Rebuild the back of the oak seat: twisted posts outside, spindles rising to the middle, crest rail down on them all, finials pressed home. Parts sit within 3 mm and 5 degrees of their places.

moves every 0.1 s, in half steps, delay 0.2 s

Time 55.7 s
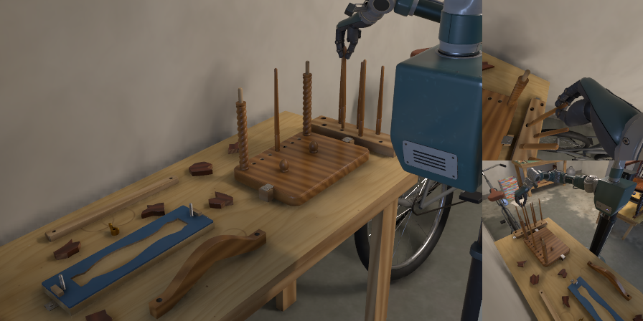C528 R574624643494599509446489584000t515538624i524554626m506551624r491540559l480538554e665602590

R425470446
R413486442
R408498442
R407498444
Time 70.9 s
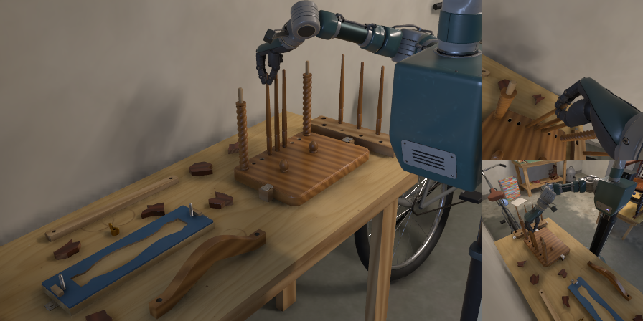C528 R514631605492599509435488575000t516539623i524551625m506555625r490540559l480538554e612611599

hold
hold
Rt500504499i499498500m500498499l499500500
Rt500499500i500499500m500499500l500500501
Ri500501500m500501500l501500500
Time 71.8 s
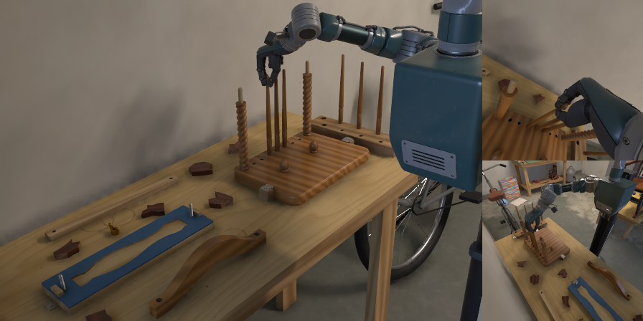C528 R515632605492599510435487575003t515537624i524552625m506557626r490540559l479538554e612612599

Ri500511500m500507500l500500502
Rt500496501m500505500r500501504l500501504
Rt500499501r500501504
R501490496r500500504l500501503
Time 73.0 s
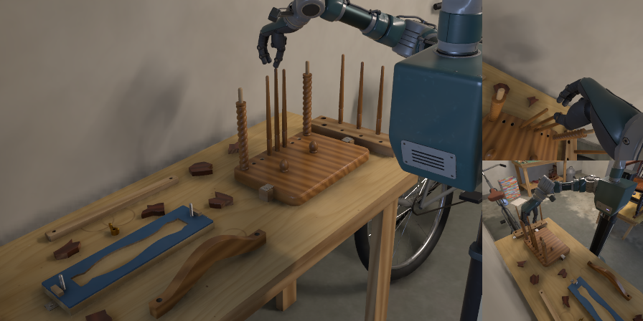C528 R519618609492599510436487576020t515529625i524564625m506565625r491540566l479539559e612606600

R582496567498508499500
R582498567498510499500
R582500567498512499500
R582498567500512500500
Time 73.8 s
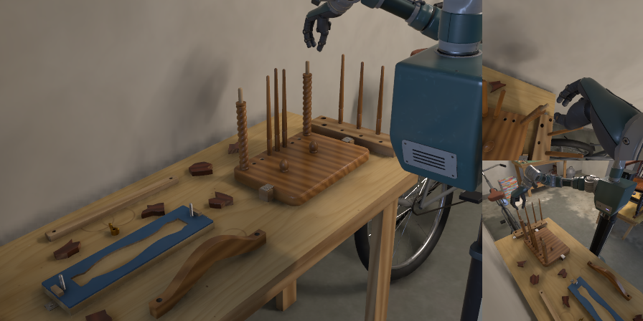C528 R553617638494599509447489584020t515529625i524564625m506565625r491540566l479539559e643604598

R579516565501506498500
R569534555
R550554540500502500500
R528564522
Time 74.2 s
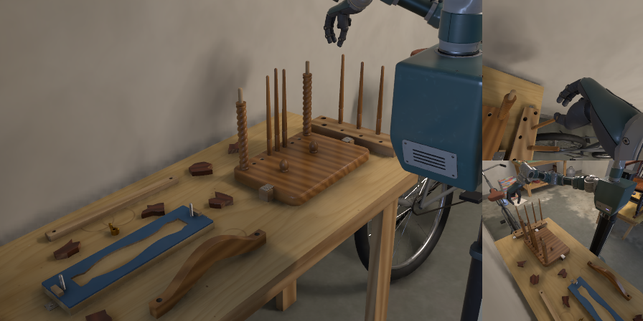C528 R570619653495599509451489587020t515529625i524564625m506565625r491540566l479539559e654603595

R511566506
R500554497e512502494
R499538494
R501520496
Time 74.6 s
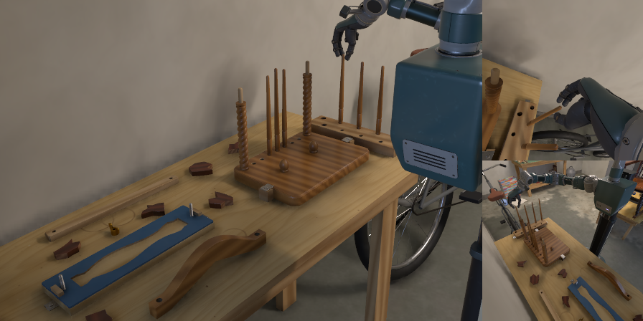C528 R575632657495599509452490587020t515529625i524564625m506565625r491540566l479539559e660605592

hold
hold
R500498497
hold
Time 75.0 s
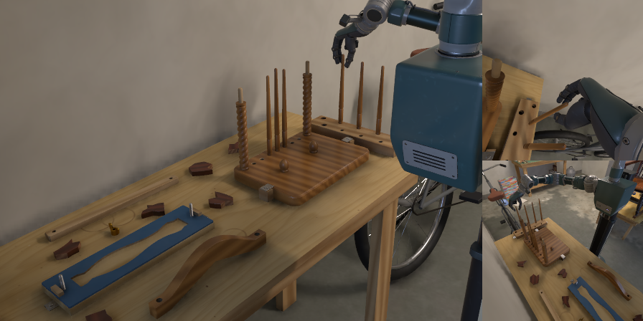C528 R576636657495599509452489587020t515529625i524564625m506565625r491540566l479539559e662605591

Rt500506500i500496500m500495500
hold
Rt500506500i500496500m500495500
Rt500505500i500495500m500495500
Rt499505500m500495500
Rt499505500i500495500m500495500
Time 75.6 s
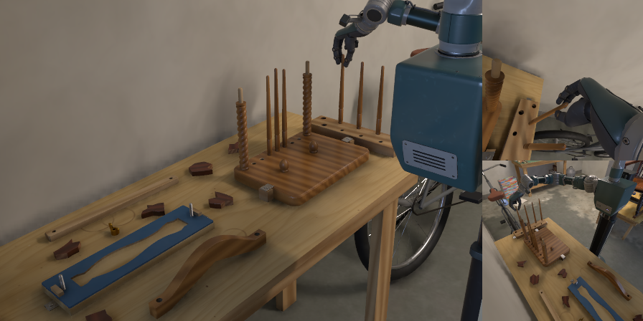C528 R576636657495599509452489587009t516535625i524560625m506560625r491540566l479539559e662605591

Rt500506500i500495500m500494500
Rt500503499i499498500m500499499
Rt501507497i499498499m500498498
Rt501511496i498496498m500496497r499500497l500500498
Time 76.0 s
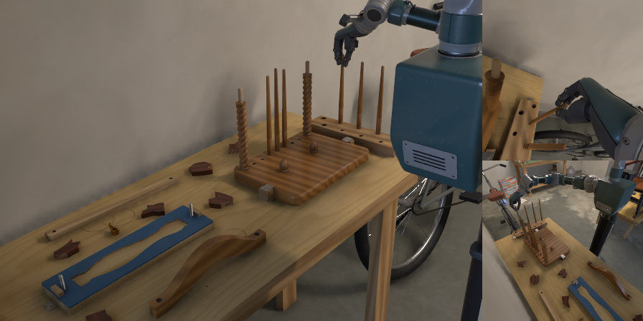C528 R576636657495599509452489587001t515539626i525556626m506555626r491540566l479539559e662605591

Rt501513495i498494497m499494497l501500497
Rt501508497i499496498m500496498r500500497
Rr500500497l501501497
hold
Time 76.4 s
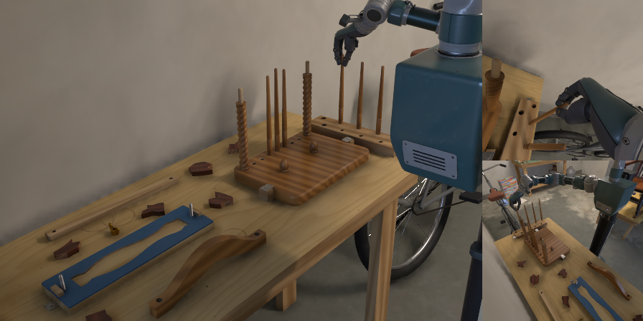C528 R576636657495599509452489587000t515540624i524556625m506555625r490540563l479539557e662605591

Rr500500497l500500498
Rt500508498i499495499r500501497l500500498
hold
Rl501499500
Rr500500499
hold
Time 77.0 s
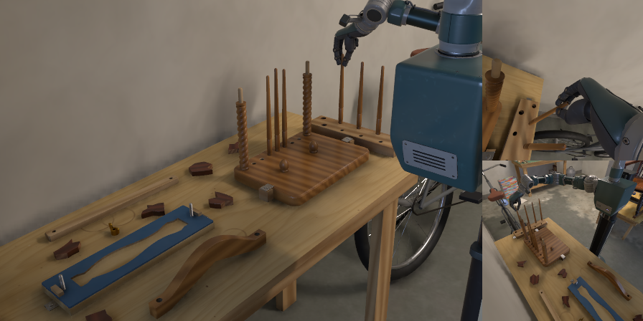C528 R576636657495599509452489587000t515540624i524556626m507555625r490541559l479540553e662605591

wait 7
R500478497
R498456496
R493436489
R488428480
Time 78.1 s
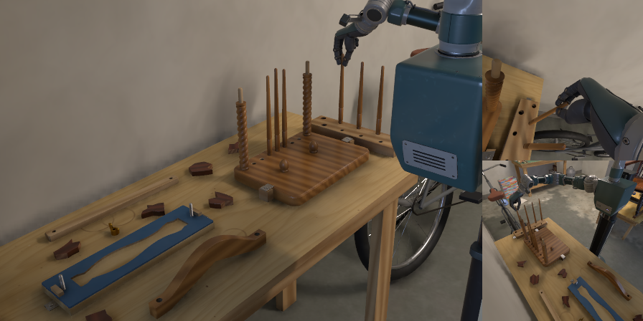C528 R576635657495599509452490587000t515540625i524556626m507555625r490541558l479539554e661605591

R473434460
R456448440
R442472421
R436488414
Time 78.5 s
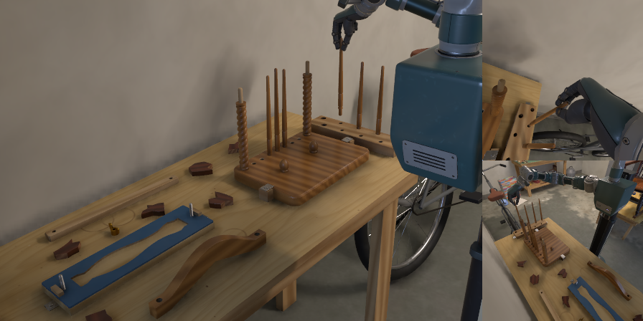C528 R573622654495599509452489587000t515540625i524556626m507555625r490541558l479539554e658603593

R431498413e460502515
R425500418
R415498430
R409500444
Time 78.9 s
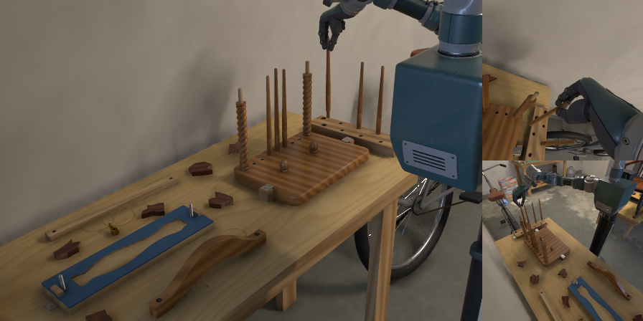C528 R560618637495599510452489587000t515540625i524556626m507555625r490541558l479539554e650604596

R414508460
R426518475
R446528488
R464532494
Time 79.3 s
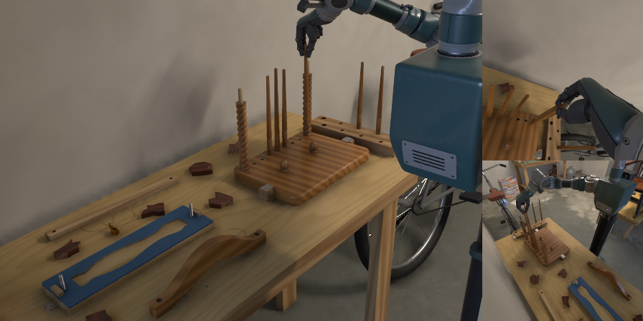C528 R541619625495599509452490587000t515540625i524556626m507555625r490541558l479539554e633605600

R482530496
R494524498
R498514496
R501508496
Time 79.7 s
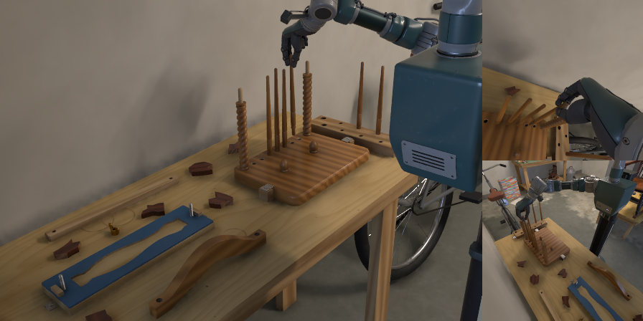C528 R533626624495599509452490587000t515540625i524556626m507555625r490541558l479539554e625608600

R500504497
R500504497
hold
hold
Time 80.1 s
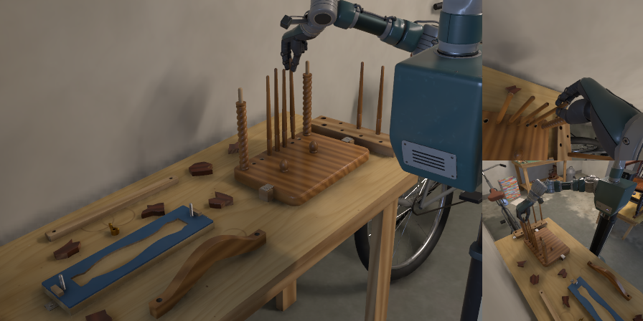C528 R533628624495599509452490587000t515540625i524556626m507555625r490541558l479539554e626609600

hold
hold
R498500496
R495502493
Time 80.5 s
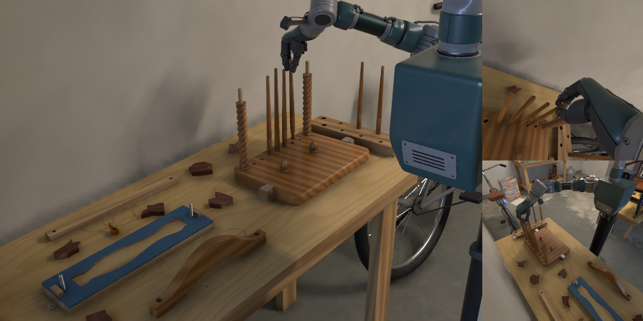C528 R533629624495599509452490587000t515540625i524556626m507555625r490541558l479539554e626610600

R495504491
R496502492
R498500493
R498502493
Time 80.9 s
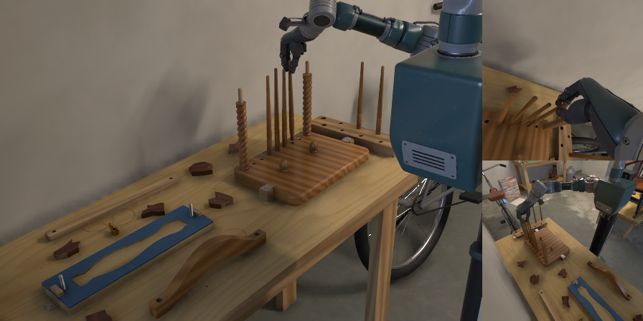C528 R532629623495599509452490587000t515540625i524556626m507555625r490541558l479539554e625610600

R499506494
R500510497
R501510498
R501510498e510498500
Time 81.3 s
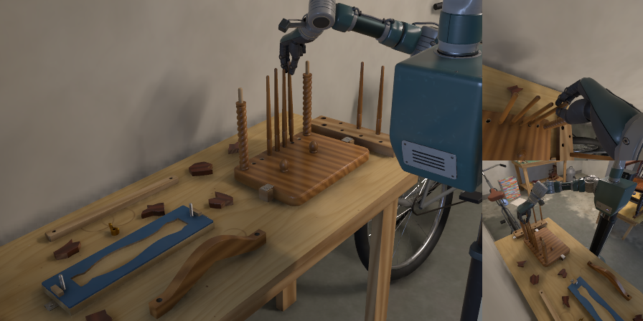C528 R532630623495599509452490587000t515540625i524556626m507555625r490541558l479539554e625610600

R502510497
R504510498499500502500
R504510498
R504510498500500503500
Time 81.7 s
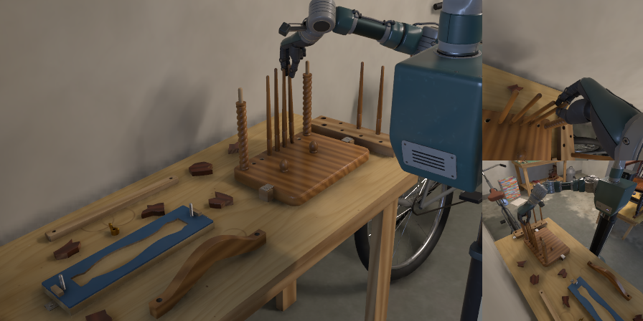C528 R532633623495599509452490587000t515540625i524556626m507555625r490541558l479539554e626610600

R504510498500500503500
R503508500
R503508500499500502500
R501508498
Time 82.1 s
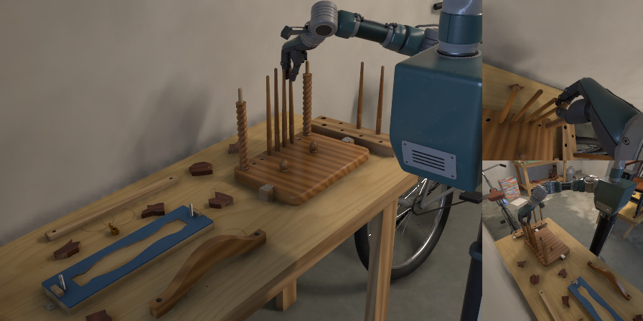C528 R533635623493599508452489587000t515540625i524556626m507555625r490541558l479539554e628612600

hold
hold
hold
Rt500504499i499498499m500498499
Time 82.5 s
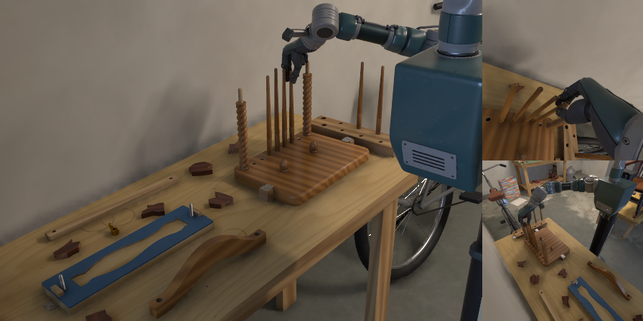C528 R533637623493599508452490587000t515540625i524556626m507555625r490541558l479539554e629612600

Rt500501500i500499500m500499500
Rt500499500i500501500m500501500
Rt500498500i500502500m500502500
Rt500498500i500503500m500503500
Rt500497500i500503500m500503500
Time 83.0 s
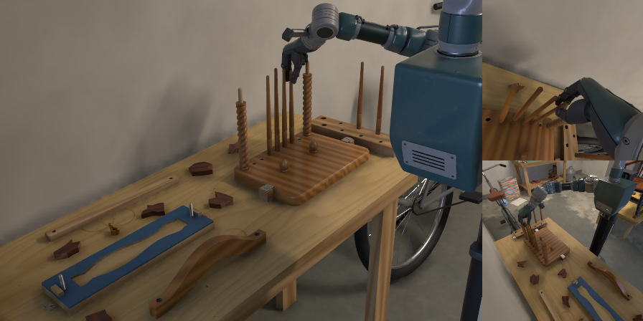C528 R533637623493599508452490587003t515539625i525558626m507555625r490541558l479539554e629612600

Rt500491500i500508500m500509500r500500502l500500502
Ri499505500m500507500r500499504
Rl500501504
Rr500498503l500500503
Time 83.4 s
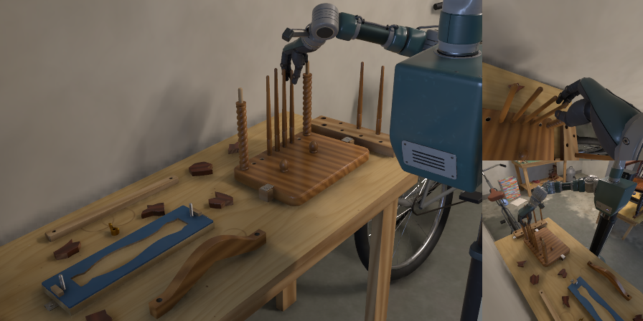C528 R533637623493599508452490587014t515533625i524563626m507562625r490541559l479539555e629612600

Rr500500502l500500503
Rr500500502
R500488497
R500468497r500500502l500500501
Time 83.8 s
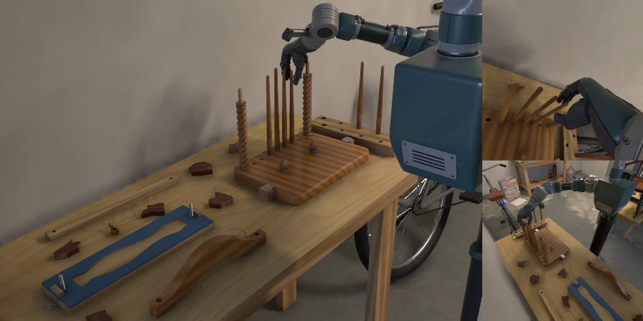C528 R533637623493599508452490587021t515529625i524565626m507565625r490539563l479539558e629612600

R500446497
R499428494
R507426495r500501501
R522438495500498500500
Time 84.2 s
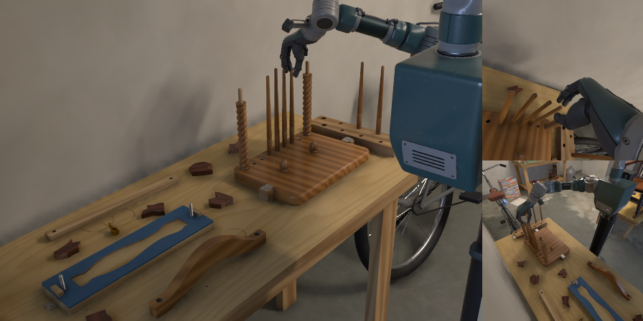C528 R533629624493599508452490587021t515529625i524565626m507565625r491539565l478539560e628610600

R548458497500496500500
R579474496500494500500
R601486495501490498500
R610494493501488498500e624486473
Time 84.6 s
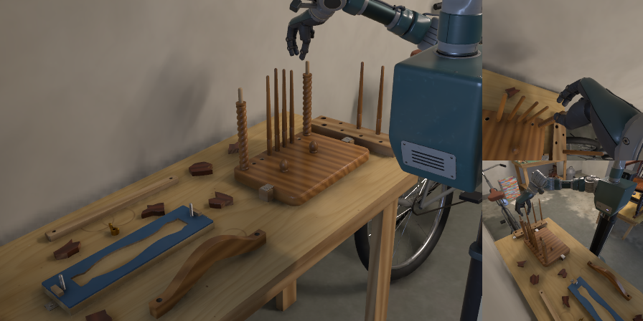C528 R539618623492599508450489586021t515529625i524565626m507565625r491540566l479539560e630606600

R610496493501486498500e625478461
R610498493498486499500e628474448
R610498493498484499500
R613500492501484498500
